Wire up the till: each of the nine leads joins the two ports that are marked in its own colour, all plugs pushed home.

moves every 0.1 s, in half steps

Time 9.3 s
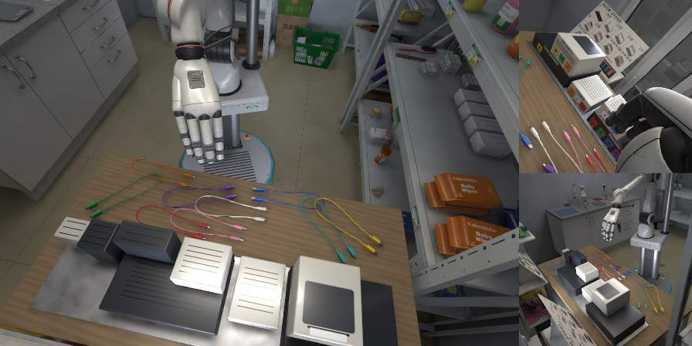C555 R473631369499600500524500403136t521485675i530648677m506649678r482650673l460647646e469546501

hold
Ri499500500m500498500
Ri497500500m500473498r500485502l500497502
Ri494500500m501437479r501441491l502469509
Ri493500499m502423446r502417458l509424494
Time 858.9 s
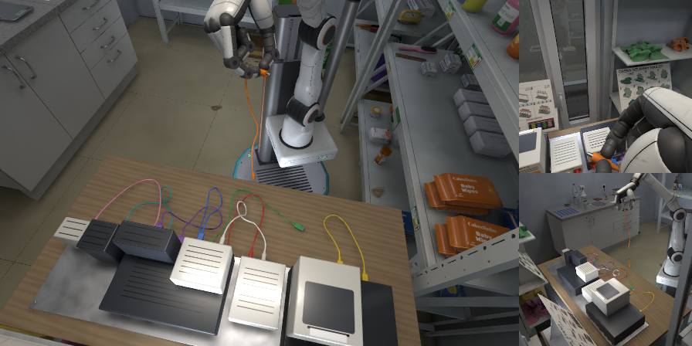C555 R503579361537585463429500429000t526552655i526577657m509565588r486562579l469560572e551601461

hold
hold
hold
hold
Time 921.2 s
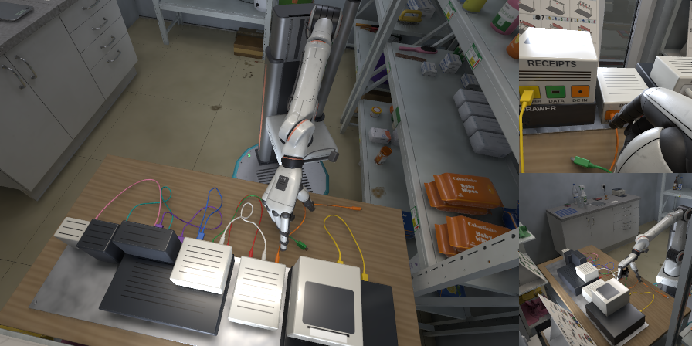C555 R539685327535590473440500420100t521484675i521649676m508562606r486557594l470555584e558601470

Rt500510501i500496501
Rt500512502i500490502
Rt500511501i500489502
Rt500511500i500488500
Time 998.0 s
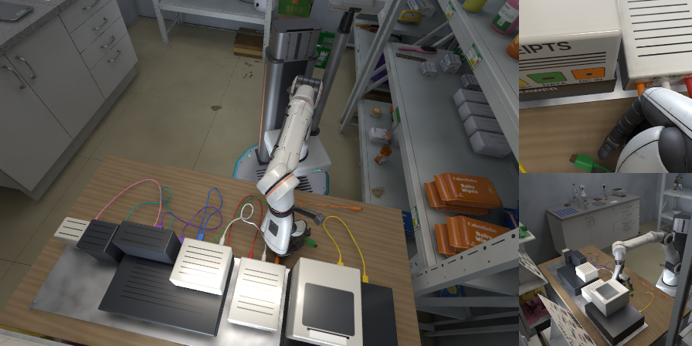C555 R544696321562574525451562439008t521545676i522586678m509564604r486557591l470555584e546638428

Ri499503500m499498505r500500503
R501496502m500498504
R501496502498498501500m500498503
R501494502492496506500m500499501
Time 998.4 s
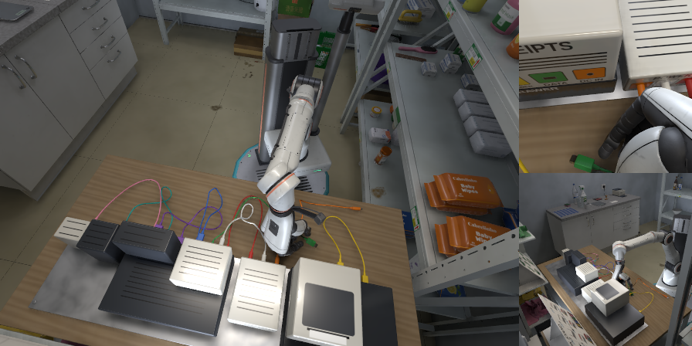C555 R544696321561575524451561438008t521545676i522587678m509561609r486557593l470555584e546638428

R501494504484494508500i500501500m500499500
R502492506487496506500
Rm500499498
Rm500500498
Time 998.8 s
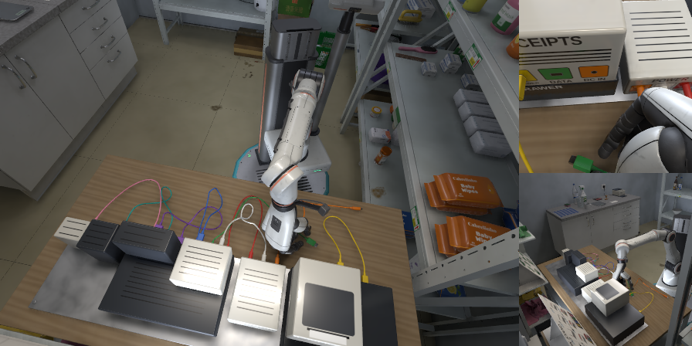C555 R544695321558579521450554433007t521545676i522587678m509561609r486557593l470555584e548635433

R500500500m500500498
R501498502m500501498
R502488503495500503500
R502478503489498509500m500501498
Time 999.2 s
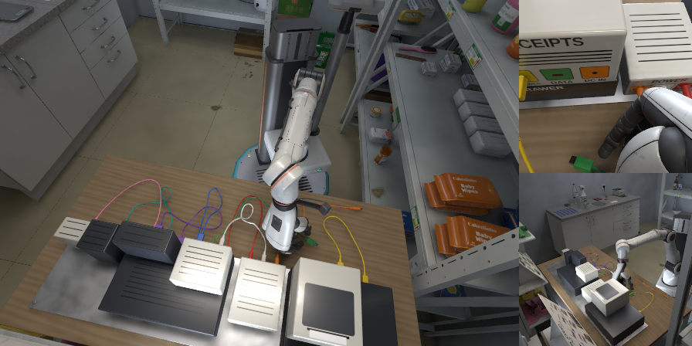C555 R544694321557580519449552431008t521545676i522588678m509562606r486557593l470555584e548635434

R505472504481498515500m500500499
R509476503476498521500
R513480501472498523500
R515484497472498523500
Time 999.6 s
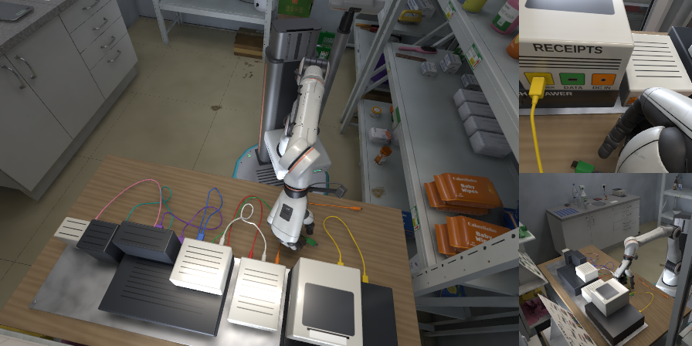C555 R545690320543590505445531423008t521545676i522588678m509562606r486557593l470555584e553631445

R517490496472498523500
R518494495472498523500
R517498493474498522500
R516502494479498519500
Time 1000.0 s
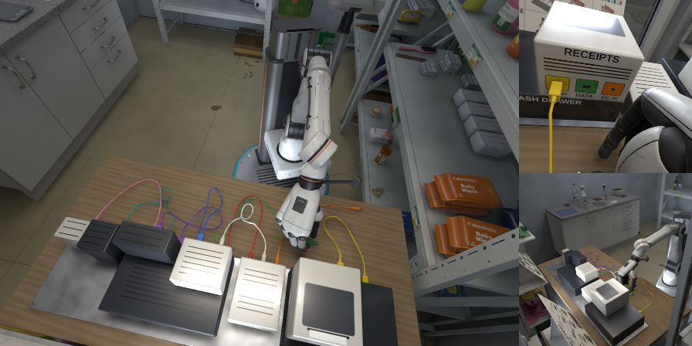C555 R548690317528595488443506418008t521545676i522588678m509562606r486557593l470555584e556629457

R509512496486500512500
R507522496492500506500
R503522498
R500516500m499500500
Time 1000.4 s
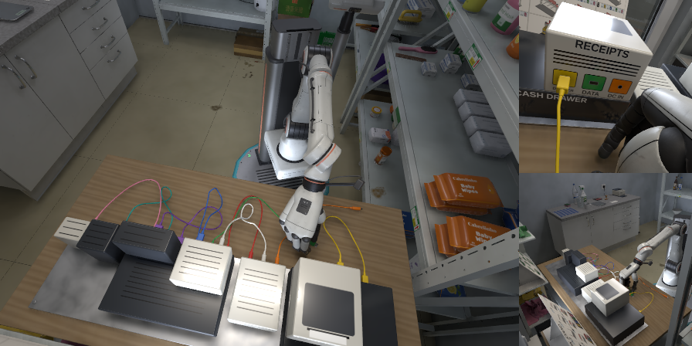C555 R549694316524596484443500418008t521545676i522588678m509562606r486557593l470555584e557628460

R498508501
hold
hold
Ri500500501
Ri501500500
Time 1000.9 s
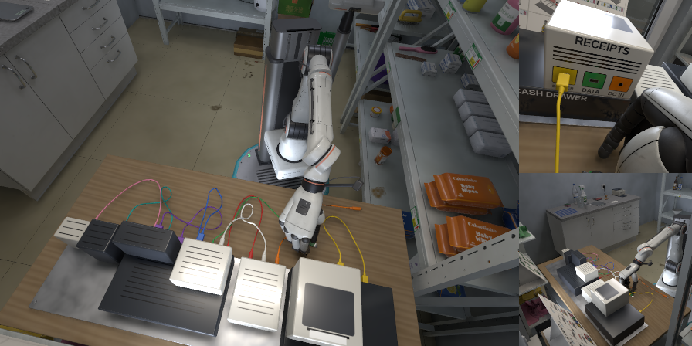C555 R549695316524596483443500418009t521545676i522588678m508562606r486557593l470555584e557628460

Ri501500500
R501500502
R501502502
hold
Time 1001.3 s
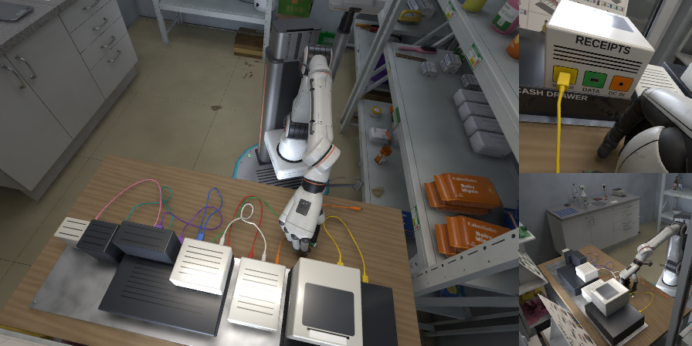C555 R549695316524596483443500418008t521545676i523587678m508562606r486557593l470555584e557628460

R498500501
hold
hold
hold
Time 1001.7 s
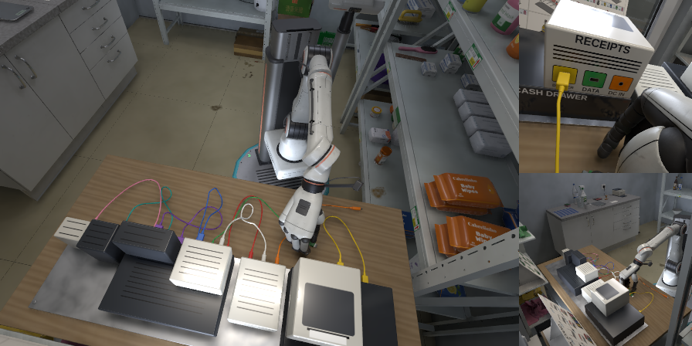C555 R549695316524596483443500418008t521545676i523587678m508562606r486557593l470555584e557628460

R491472511494500492500
R482448524490500485500
R470440537488500482500
R466456542489500483500
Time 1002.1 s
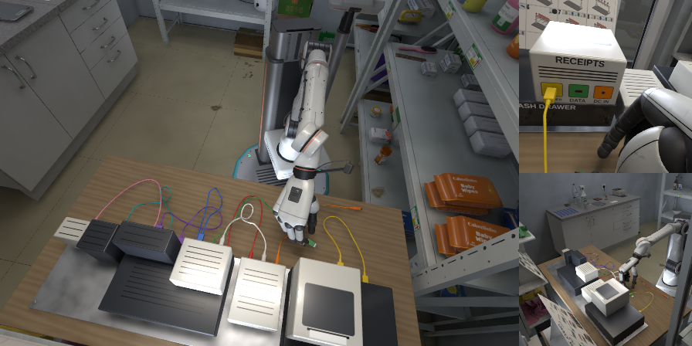C555 R545686321534591477443500418008t521545676i523587678m508562606r486557594l470555584e558628467

R476474528493500490500
R491490511498500497500
hold
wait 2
Rt500493502i499509503
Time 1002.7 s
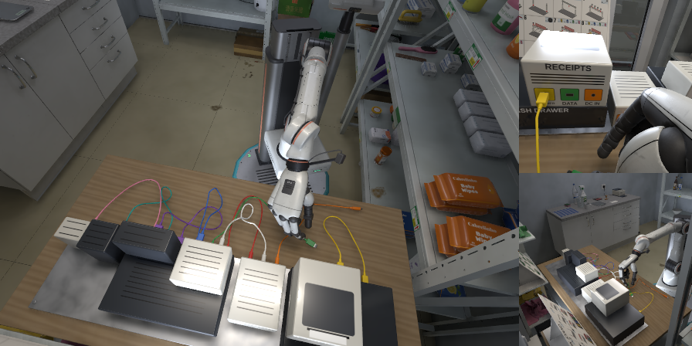C555 R543683324536590475443500418008t521545676i523587678m508562606r486557594l470555584e559628471

Rt500475504i498529504
Rt500455502i499547501
Rt500450497i500549496
Rt501464495i501532494
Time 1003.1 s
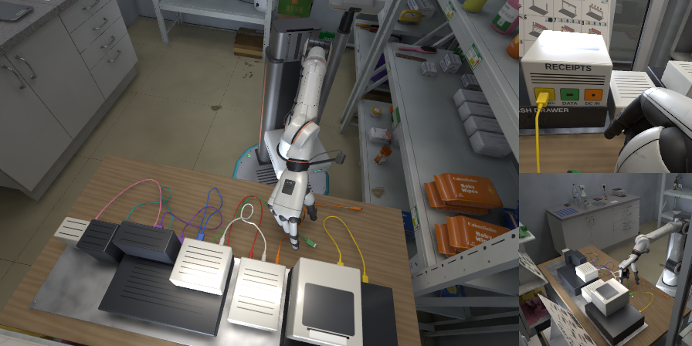C555 R543683324536590475443500418075t521502679i522634680m508562606r486557594l470555584e558628471

Rt500482496i500514496
hold
hold
Ri499500500m501500500
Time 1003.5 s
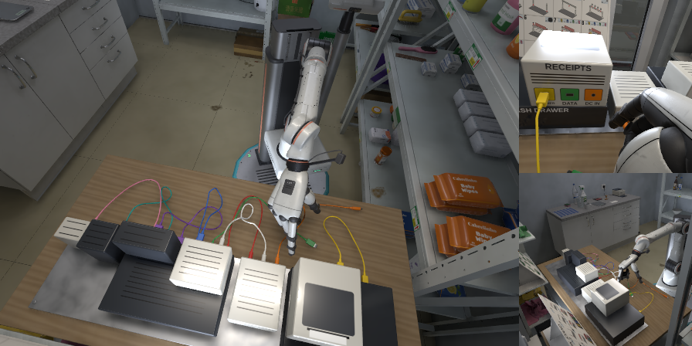C555 R543683324536590475443500418099t521485675i522648676m508562606r486557594l470555584e558628471

hold
hold
R501508504t500510501i500487502
R498518508t500516501i500482502
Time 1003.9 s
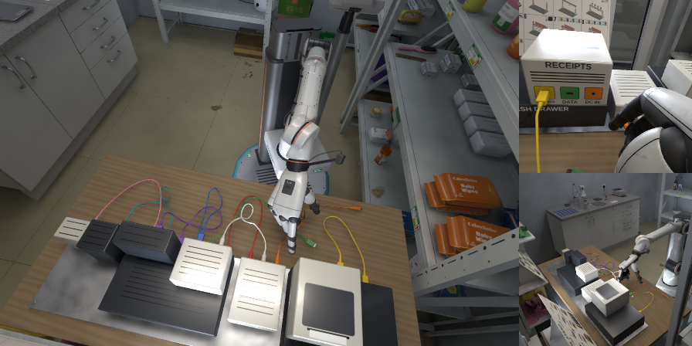C555 R543685324536590475443500418089t521491676i521640678m509562606r486557594l470555584e559628471

R498528511501500502500t500515501i500484501
R497532514t500512500i500488500
R499532513t500513500i500488500
R497532514501500502500t500513500i500488500
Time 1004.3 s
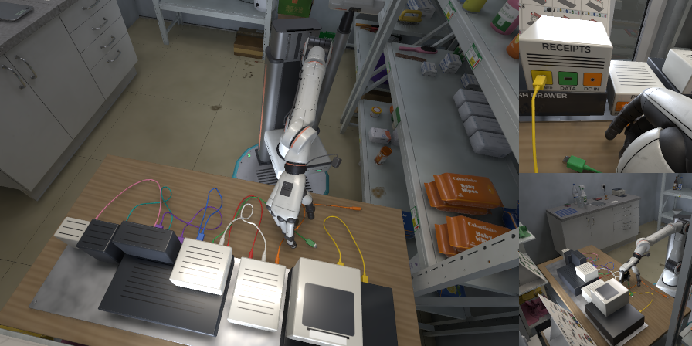C555 R543691326536590475443500418065t521506677i522624678m509562606r486557594l470555584e559628473

R498528511t500512500i500488498
R498518508t500510499i500488490
Rt500509494i501488483
Rt500510486i502489482
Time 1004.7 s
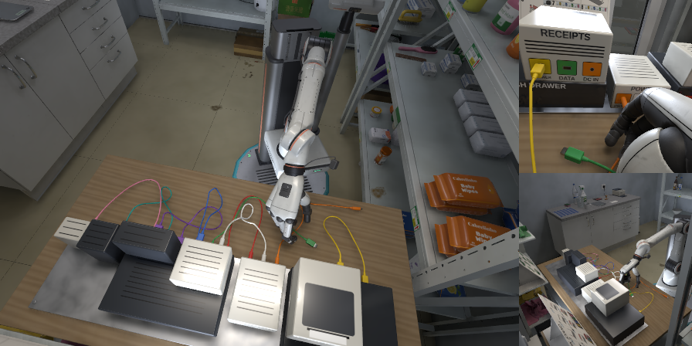C555 R542695328535591476443500418039t522523673i522604664m509562606r486557594l470555584e559628474

Rt501508485i502490489
R500500500t500503492i501490496
Rt502506491
Rt502510493i501495499
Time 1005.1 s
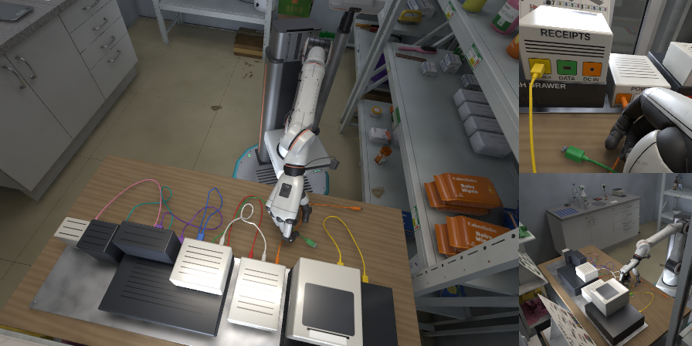C555 R542695328535591476443500418027t523530660i524594657m509562606r486557594l470555584e559628474

Rt502511494
Rt501508498
Rt499496501i500495499m500500499
Rt500496500i499500500
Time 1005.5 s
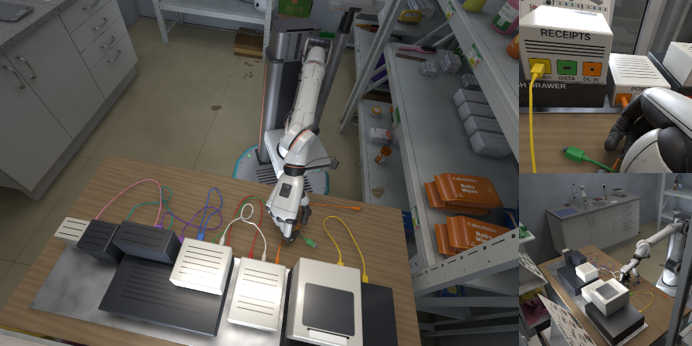C555 R542695328535591476443500418017t524537655i525589656m509562605r486557594l470555584e559628474

Rt500499500
Rt500506499i500498500m500500499r500500499l500500499
Rt500505500i500501501m500500501r500500501l500500501
Ri500501500r500500501
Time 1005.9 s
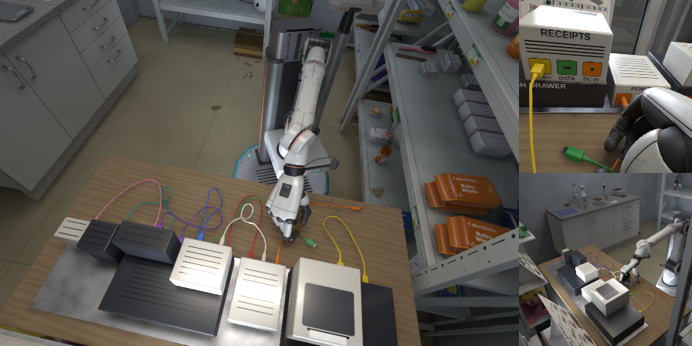C555 R542695328535591476443500418014t524541655i525590657m509562605r486557594l470555585e559628474

Rr500500501l500500501
hold
hold
R511500483500502500500
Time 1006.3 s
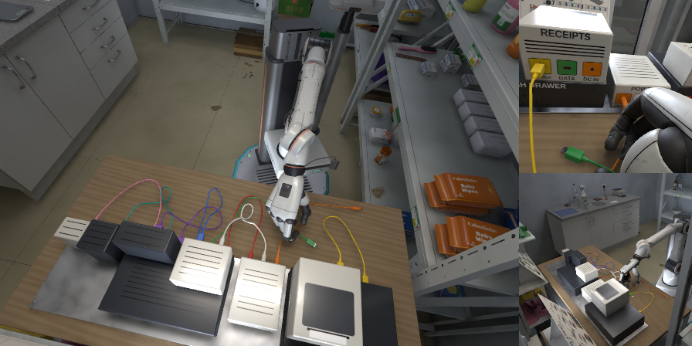C555 R542695328535591476443500418014t524542655i525592656m509562606r486557594l469555585e559628474

R520502465
R527504451500504500500
R530508448
R522518461500504500500
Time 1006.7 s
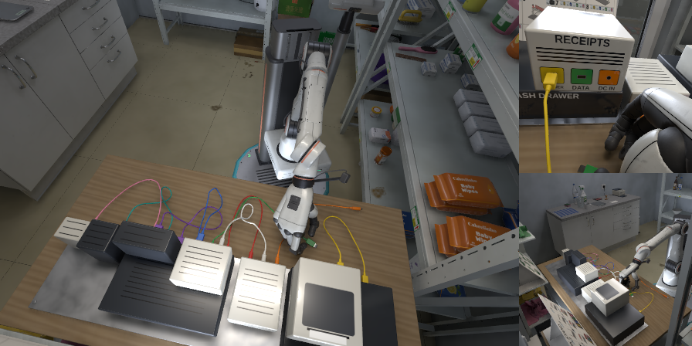C555 R548697317534591476441500419014t524542655i525592656m509562606r486557594l469555585e557628466

R511526481
R503522493
R500512500
R499504503
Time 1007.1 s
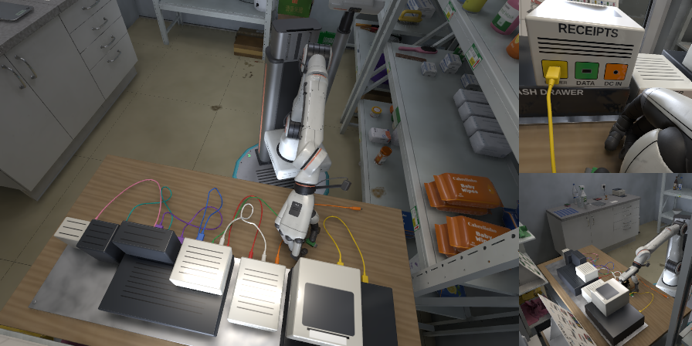C555 R549701316534591475441500420014t524542655i525592656m509562606r486557594l469555585e557628462

R499504503
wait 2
R500498500
R501492502
R502490511
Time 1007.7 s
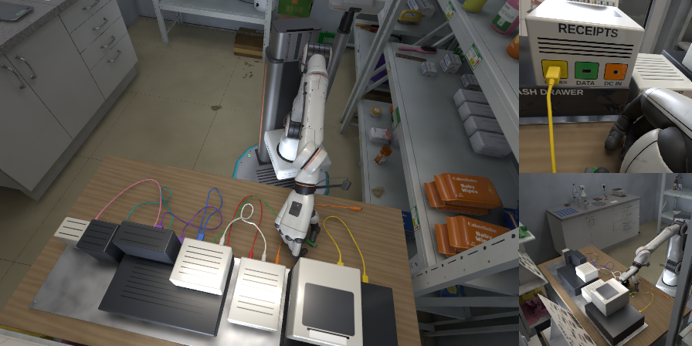C555 R549700316534591475441501420014t524542655i525592656m509562606r486557594l469555585e557628463

R505492518
R506498523
R506502523
R504500514
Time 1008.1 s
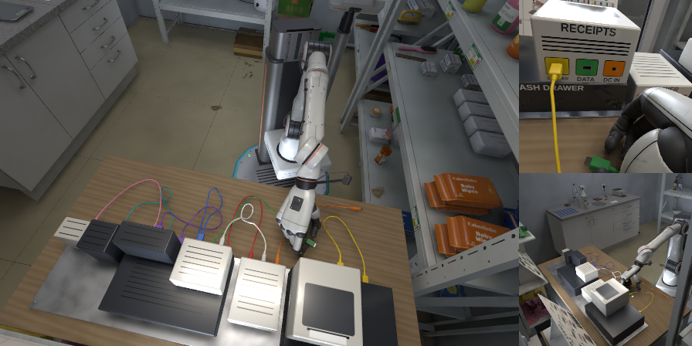C555 R550700320534591475441500420014t524542655i525592656m509562606r486557594l469555585e558628467

hold
hold
hold
R500506500500498500500
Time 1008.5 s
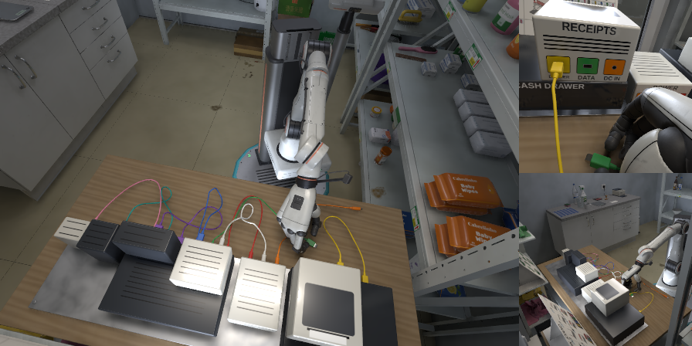C555 R551700320534591475441500419014t524542655i525592656m509562606r486557594l469555585e558628468

R499514498
R499518498500498500500
R500514500
R500510500
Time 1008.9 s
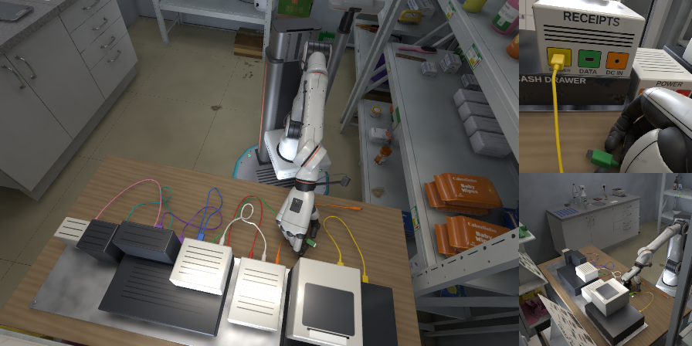C555 R551703320534591476442500419014t524542655i525592656m509562606r486557594l469555585e558628467

R500506500
hold
R499504503
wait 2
Rt500502500i500498500
Rt500505500i500496500
hold
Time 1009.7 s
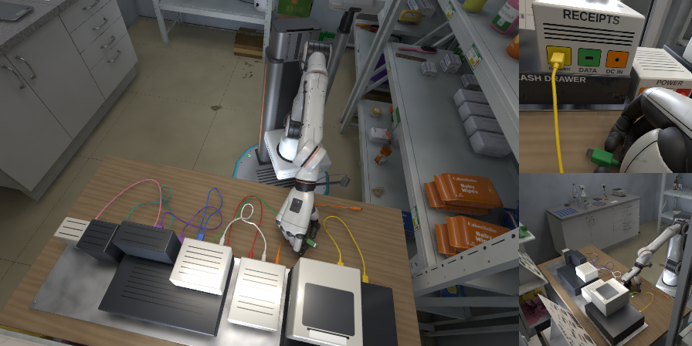C555 R551704320534591475442500419011t525544654i525590656m509562606r486557594l469555585e558628467

R500502500i500496501
Ri500496501
Rt499502500i500496500
Rt500503500i501495500
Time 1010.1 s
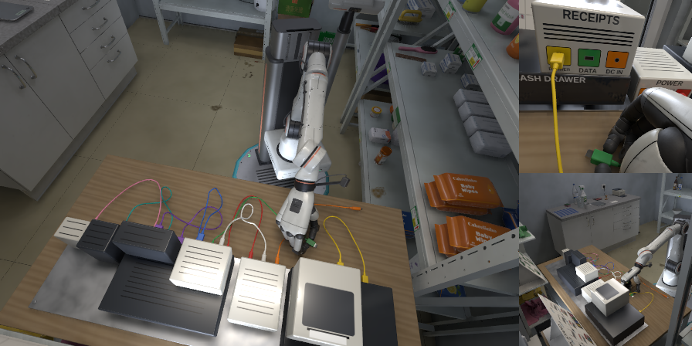C555 R551704320534591475442500419005t525547654i525585656m509562606r486557594l469555585e558628466

Ri501495500
Rt500499500i500499500
Rt500504498i500496498m500500498r500500498l501501498
Rt501510496i502491495m500499495r500500496l501501496
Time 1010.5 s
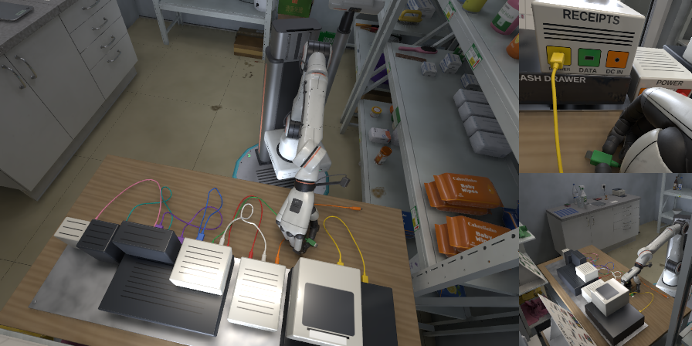C555 R551704320534591475442500419003t525548654i526583656m509562604r486557593l470556584e558628466

Rt501514494i502488493r500500496
Rm500500495r500500496l501501496
Rt501514494i502487494m500500495r500500496l501501496
Rr500500496
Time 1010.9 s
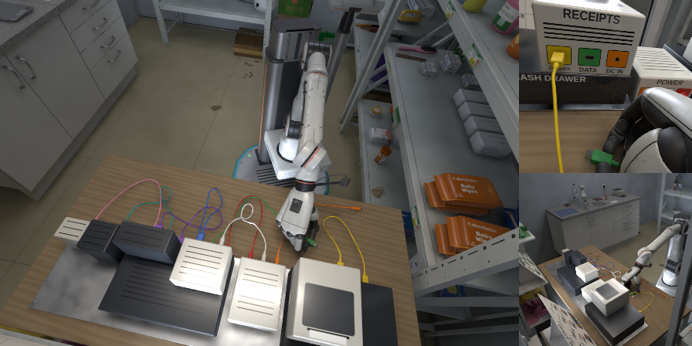C555 R551704320534591475442500419001t525549654i526582656m509561598r486557587l470557579e558628466

Rm500500496r500501496l500501497
Rm500500496r500501496l500501497
R498498501t502517492i503485492m500500496r500501496l500501497
R497480502t503523489i504480488m500501496r499501496l500501497
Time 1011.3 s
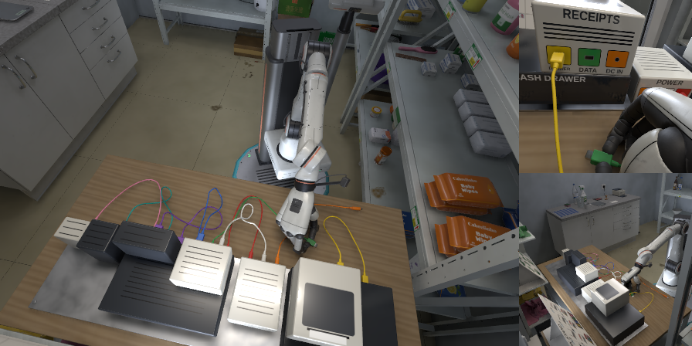C555 R551704320534591476442500419001t525549654i526582656m509561593r486558583l470558575e558628466

R497460502t503522489i504481489m500501497l500501497
R497450502500512500500t502519491i503483491m500501497r499502498
R497456502503524501500t501514494i501486494m500501497r500502498l500501498
R497464502504532499500t501512495i502488495m500502498r500502498
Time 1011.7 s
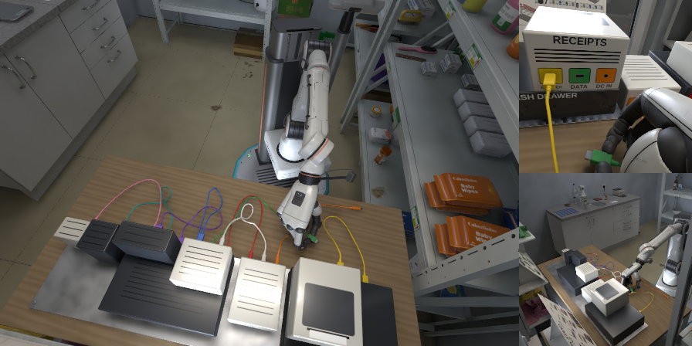C555 R550694320532591473433501426002t525550654i526582656m509563589r486560580l469560572e558628468

R497468502504534499500t502515493i502486493r500502499
R498470501504536499500t502517491i503484491
R497472499506536501500t503520490i503482489
R499472498504536502500t503522489i504480488m500500501l500500501
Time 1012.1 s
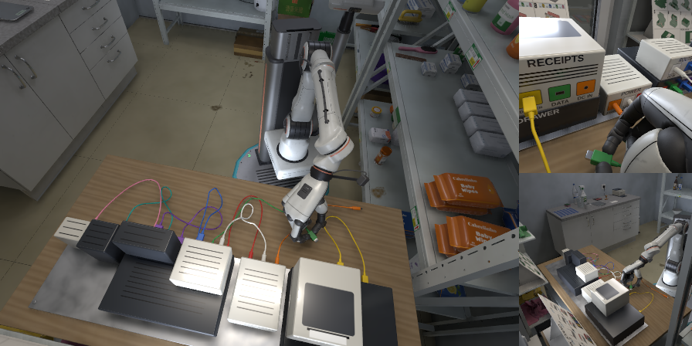C555 R549688320524592468416503447002t525550654i526582656m509564588r486561579l469560571e558628467

R499472498506536501500t504524487i505478486
R499470498504536499500
R499472498504536499500
R499472498506536501500
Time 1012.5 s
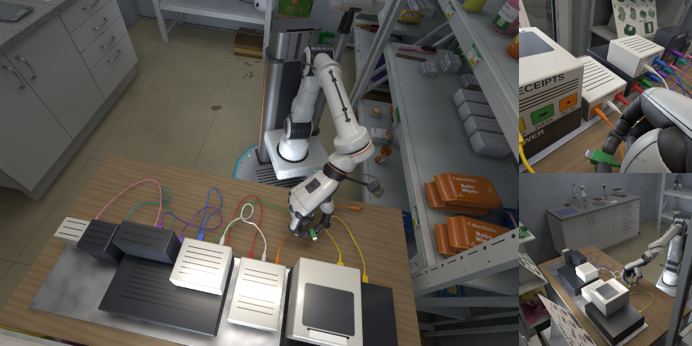C555 R548683320516592465405505468002t525550654i526582656m509564589r486562579l468560572e558628461

R502474496506536501500
R504474492506536501500
R506476491506536498500
R510480486506536498500
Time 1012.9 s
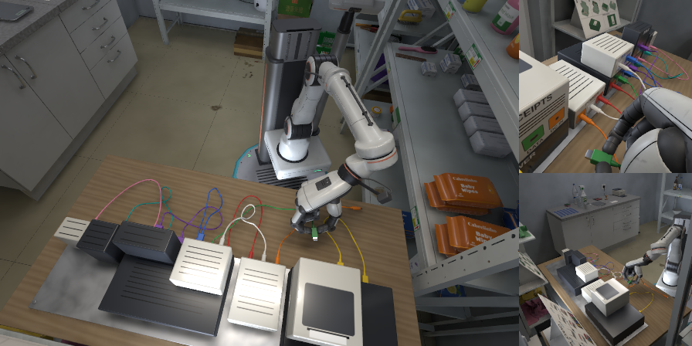C555 R548677318506594465400506498002t525550654i526582656m509564589r486562579l468560572e561630449

R515484483504536499500
R522494478504528499500
R525500476503518501500
R523504477
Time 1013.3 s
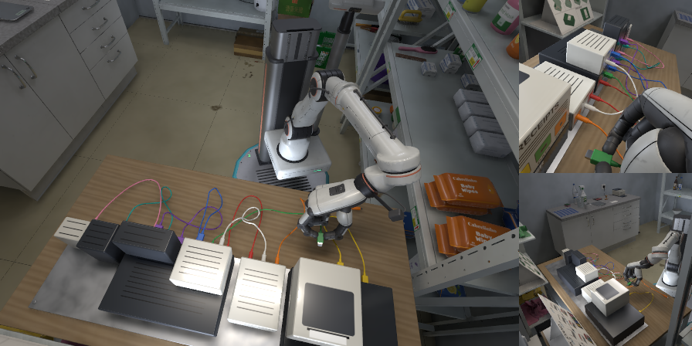C555 R552676313499594467402505517002t525550654i526582656m509564589r486562579l468560572e565635435

R521502481
R511500491
Rt502521489i504481489m500500499l501500499
Rt502517492i503485492m500501497r499501498l500500498
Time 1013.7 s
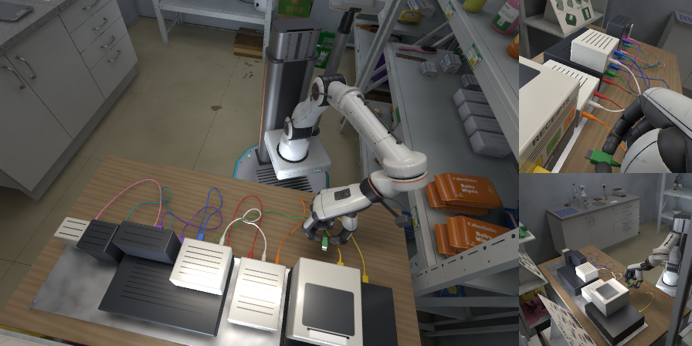C555 R554676311499594467402505517002t525550654i526582656m509564589r486562579l468560572e566636431

Rt501512495i502489495
R500498500t501511495i502490495m500500499l501500500
R497498492m500499501r500500501
R496500483
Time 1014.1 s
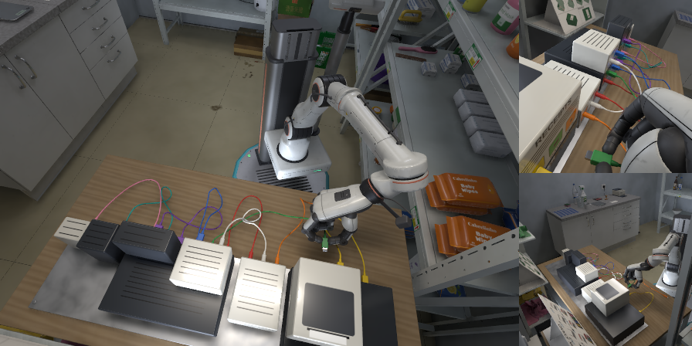C555 R554676310499594467402505517003t525549654i526582656m509564587r485562578l468560571e566637430

R494500473
R492500467500498500500
R491500465
R492502467500498500500m500500501r500499500l500499501
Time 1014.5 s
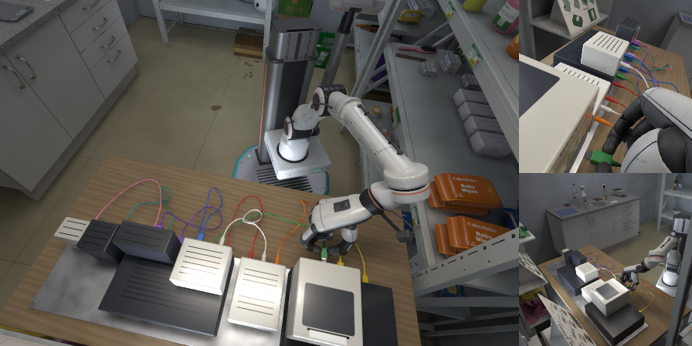C555 R553677303500595468401505516002t525549654i526582656m509564587r485562579l469560571e567641423

R495502474
R498502482m500500501
R499500491498498501500l501500500
R499498498
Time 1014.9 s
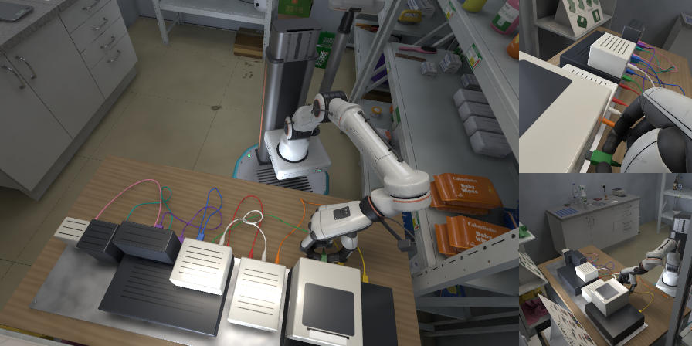C555 R552677299499595468401504515002t525549654i526582656m509564588r486561579l468559572e567643418

hold
hold
R499500503500504500500
R498500501500508500500
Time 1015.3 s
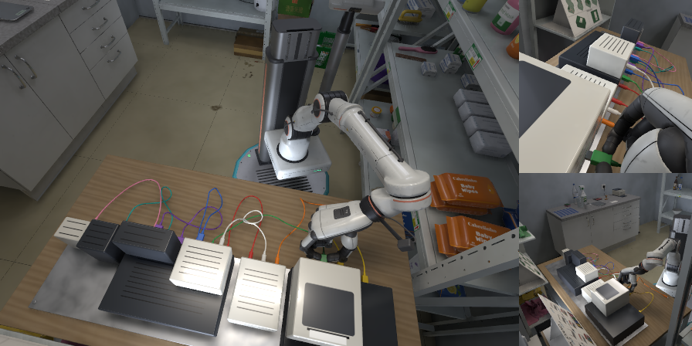C555 R552677299499595468401504517002t525549654i526582656m509564588r486561579l468559572e567643418

R499500498
R499498498500502500500
R499496498
hold
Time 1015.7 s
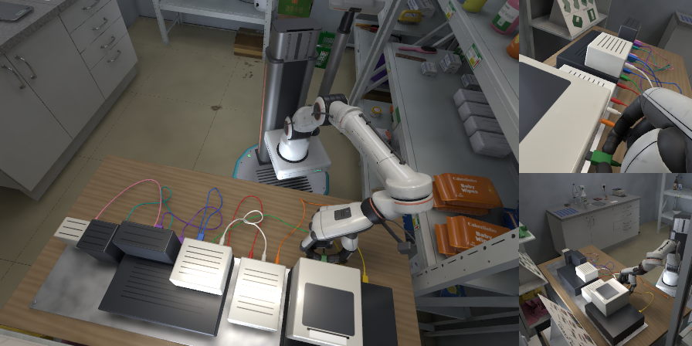C555 R552677299498595468402504518002t524549654i526582656m509564588r486561579l468559572e568645416

R499498498
Rt503514494i502487494
Rt503516492i503485492
Rt504519491i504483491
Rt504523488i504479488
